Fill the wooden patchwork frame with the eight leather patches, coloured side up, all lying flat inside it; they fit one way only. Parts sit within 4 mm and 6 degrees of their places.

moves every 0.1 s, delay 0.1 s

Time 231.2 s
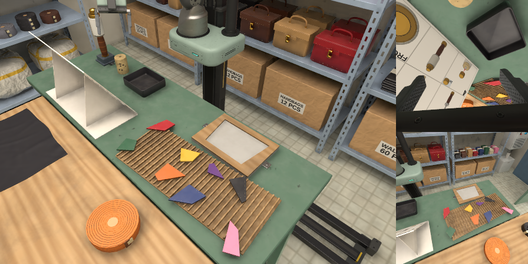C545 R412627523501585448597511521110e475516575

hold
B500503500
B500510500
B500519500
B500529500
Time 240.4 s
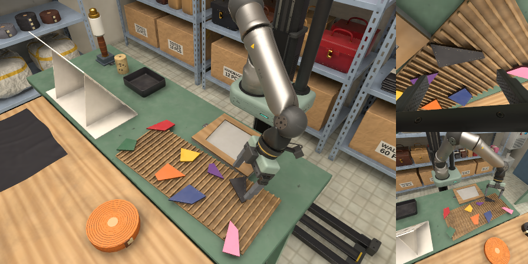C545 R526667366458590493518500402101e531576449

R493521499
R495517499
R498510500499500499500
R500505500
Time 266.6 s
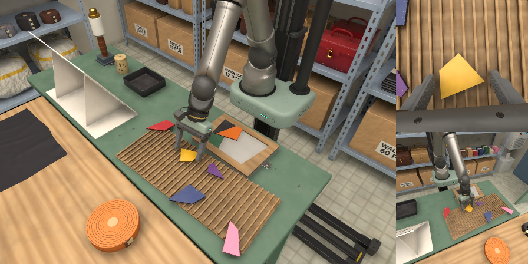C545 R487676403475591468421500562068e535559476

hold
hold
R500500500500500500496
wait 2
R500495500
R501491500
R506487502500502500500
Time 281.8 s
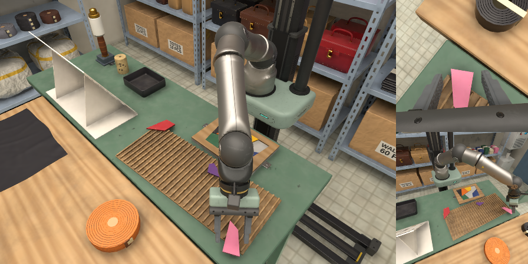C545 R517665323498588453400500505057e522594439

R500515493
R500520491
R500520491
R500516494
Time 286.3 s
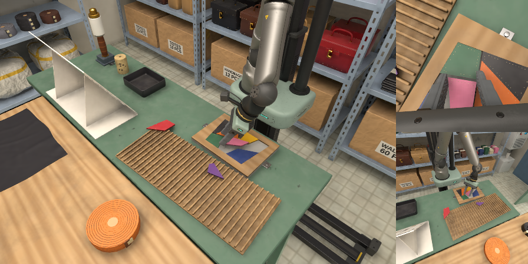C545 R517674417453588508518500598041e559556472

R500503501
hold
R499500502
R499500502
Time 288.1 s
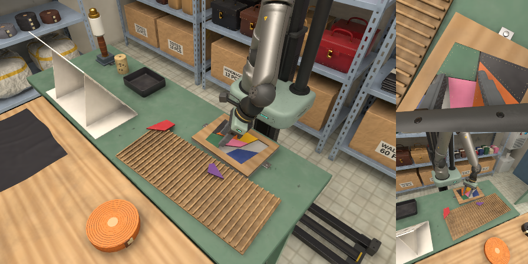C545 R517675418454588509518500598046e559556473

R499481497500503497500
R497479492498507493500
R494484482495516486500
R491491473493523480500
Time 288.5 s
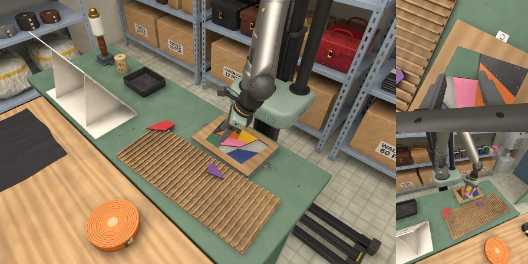C545 R516667416462592510527501596046e556555475

R489497468489527476500
R489499466485529475503
R489501465481530477500
R489501465479530479500
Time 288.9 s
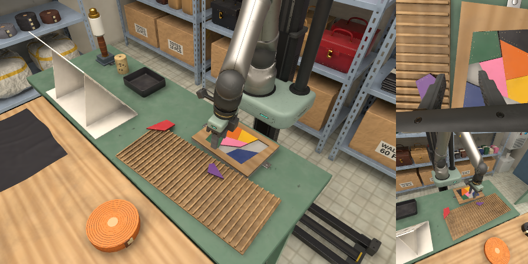C545 R512665403496600503560500580049e548558470

R489500468479528482500
R490500472481524486500
R494500482486516492500
R497501492493509497500
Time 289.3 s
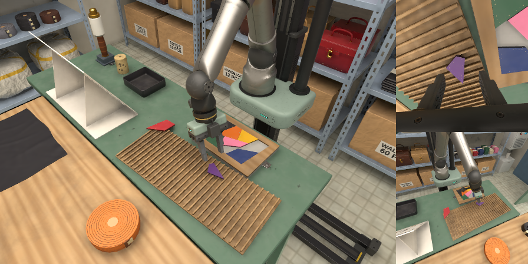C545 R508665389517594470587499549049e539560470

R500501497497504499500
hold
R500500500499500500500
hold
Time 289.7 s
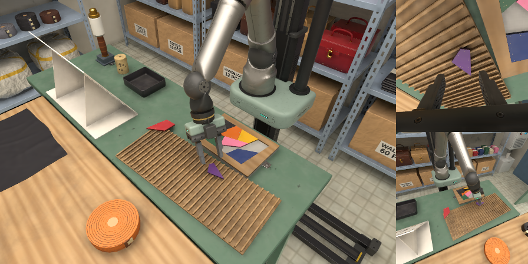C545 R507665387517591462591500542049e537560471

hold
hold
R501508497
R503516494
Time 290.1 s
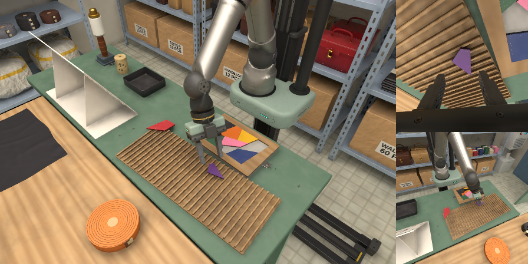C545 R507665387517591462591500541049e537560471

R503521493
R503521494
R502516495
R502509498
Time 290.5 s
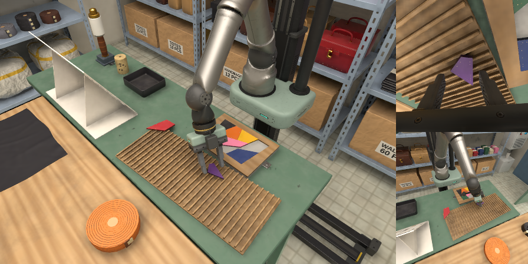C545 R508675383517591462591500542049e534564465

R501504500
hold
hold
hold
R500500500500500500481
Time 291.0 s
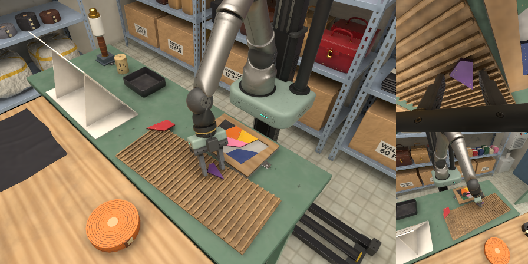C545 R509676383517591462591500541049e534564465

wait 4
R500500500500500500496
hold
hold
R500496500
R500491501500499500500
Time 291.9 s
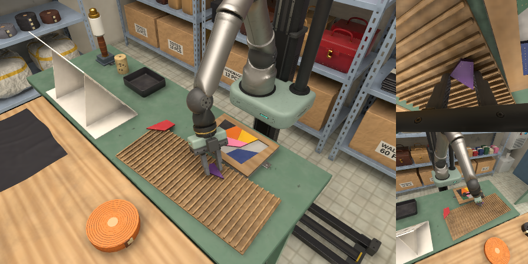C545 R509676383517591462591500541034e534564465

R503487505500494500500
R508485512500485500500
R517490525500469500500
R525497537501456500500
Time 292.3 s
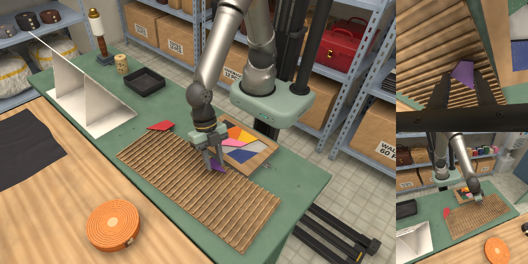C545 R510671386521591464586500551034e535562468

R527501541501452499500
R525503538500454499500
R517504526500468499500
R509503513501483499500
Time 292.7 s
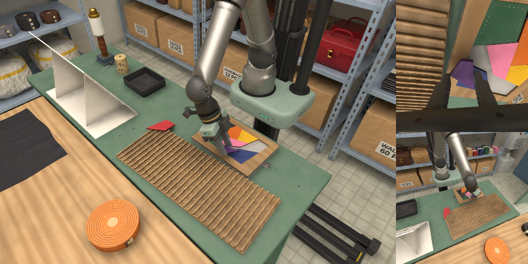C545 R521670403539591485534501594034e533561473

R504502506501493500500
hold
R501500501500499500500
hold
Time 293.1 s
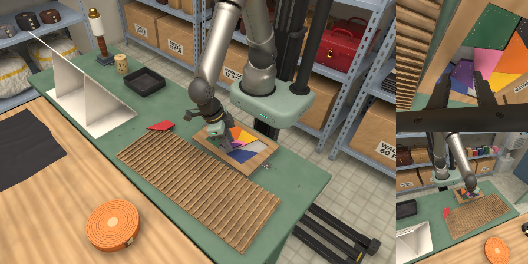C545 R524671406541591492519500598034e533561472

hold
R498503501500500501500
R496506502
R497508502
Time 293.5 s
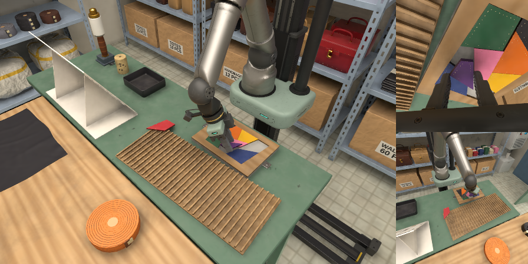C545 R523672407540591493518500598034e532561472

R498508501501500501500
R499506500
R500504500
hold
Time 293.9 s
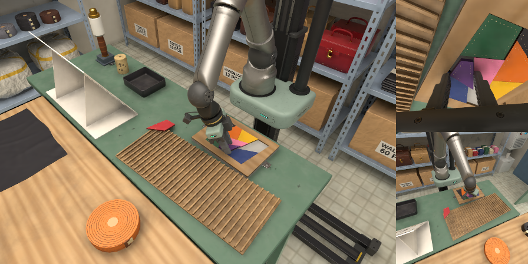C545 R522675407540592494518499598034e532562471

R499501500
hold
R499501501
R499500501
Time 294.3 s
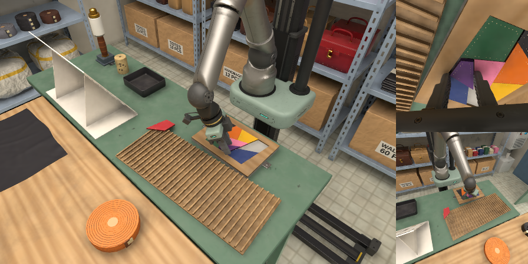C545 R522675407540592493518499598034e531562471

hold
hold
hold
R500500500500500500510
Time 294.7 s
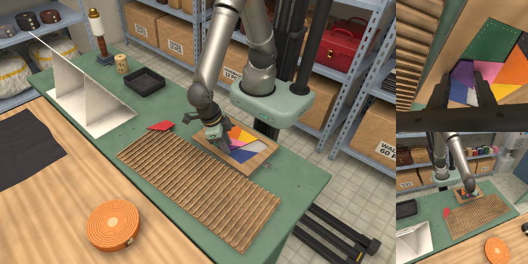C545 R522675407540592493518499598034e531562471

R500500500500500500506
hold
hold
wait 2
R500494500
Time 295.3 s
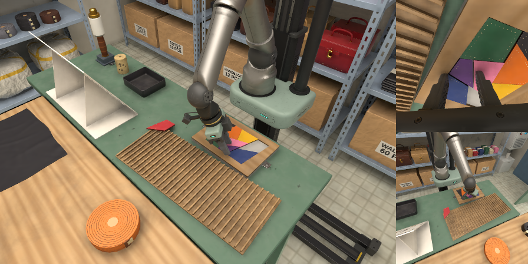C545 R522675407540592493518499598040e531562471

R499486500
R493480503500498503500
R484478508501494506505
R468483517501488513500
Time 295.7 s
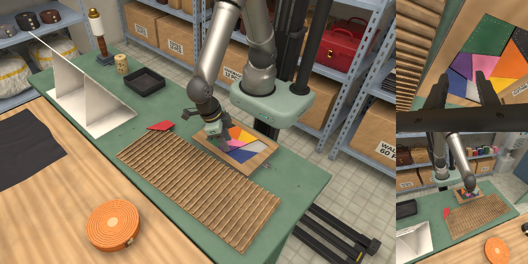C545 R521670408538592494517500599040e534560473

R452492525501482520506
R442497530500478524500
R437499532498477526507
R435499534495476526500
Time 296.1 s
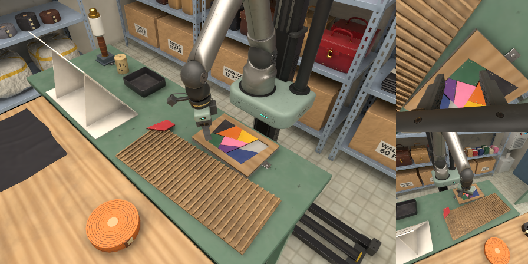C545 R498665420508600501487500599058e538556481

R436500533493476526505
R441500531492478524500
R449500527491481520500
R466500518493487513500
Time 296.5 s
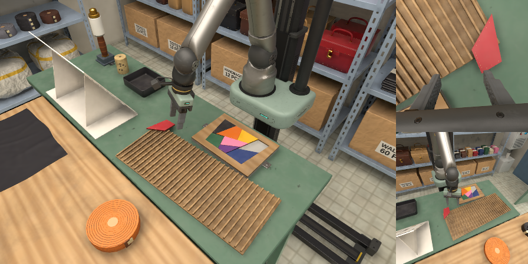C545 R471665433474595486454500589063e539553490

R483500509497494507500
R493500503499498503500
hold
hold
